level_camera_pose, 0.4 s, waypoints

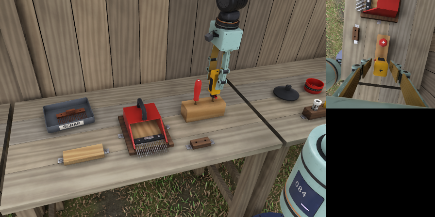R 246 638 1032, -3 100 -1, -31 0 95, 72. Base. Camera 825, 2 61 79, 100 -3 0
R562659508497600499469500595072 B500500500

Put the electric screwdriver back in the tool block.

R556639504500600500469500595110
